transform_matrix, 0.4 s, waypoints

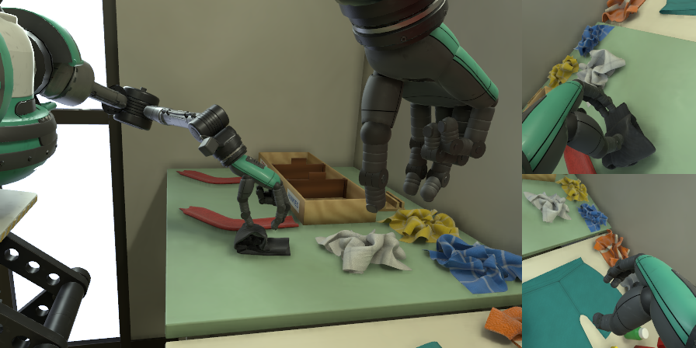R 504 -380 278, -1 1 -100, 89 45 0, 49, tips 15 15 125, 23 79 126, 6 79 126, -10 40 66, -22 39 59. L 496 82 65, 5 -2 -100, -95 29 -5, 35, tips 15 -22 125, 24 -72 125, 7 -71 126, -10 -40 66, -22 -39 59. Base. Camera 312 -685 377, 22 94 -26, 98 -21 4
right matrix: -0.447 0.894 -0.006 0.504 0.894 0.447 0.007 -0.380 0.009 -0.003 -1.000 0.278; gripper: 0.049; thumb: 0.015 0.015 0.125; index: 0.023 0.079 0.126; middle: 0.006 0.079 0.126; ring: -0.010 0.040 0.066; little: -0.022 0.039 0.059
left matrix: -0.295 -0.954 0.049 0.496 -0.956 0.294 -0.020 0.082 0.005 -0.052 -0.999 0.065; gripper: 0.035; thumb: 0.015 -0.022 0.125; index: 0.024 -0.072 0.125; middle: 0.007 -0.071 0.126; ring: -0.010 -0.040 0.066; little: -0.022 -0.039 0.059
base: 0.000 0.000 0.000

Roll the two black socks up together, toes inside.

right matrix: -0.447 0.894 -0.006 0.503 0.894 0.447 0.006 -0.380 0.008 -0.002 -1.000 0.278; middle: 0.006 0.079 0.125; little: -0.021 0.038 0.059
left matrix: -0.291 -0.935 0.203 0.463 -0.957 0.283 -0.066 0.097 0.005 -0.214 -0.977 0.065; index: 0.024 -0.071 0.125; ring: -0.010 -0.040 0.065
